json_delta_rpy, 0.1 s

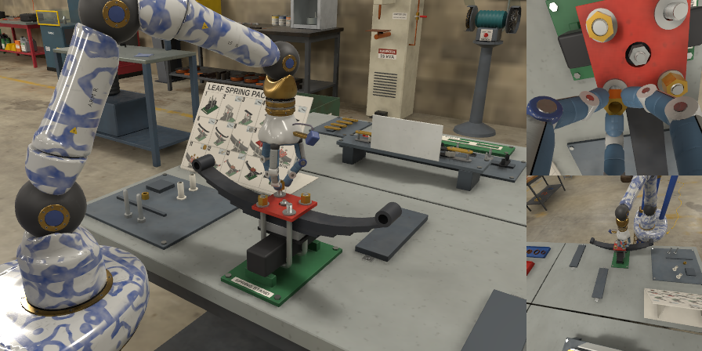R 463 -190 1043, -1 0 -100, -76 64 1, 13, tips 0 -14 146, 13 8 146, -13 7 146. Base. Camera -306 -750 1441, 73 57 -38, 61 -79 -2

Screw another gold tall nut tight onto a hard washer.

{"arm": {"position": {"x": -0.1, "y": 0.0, "z": -3.2}, "grip": 0.00}}
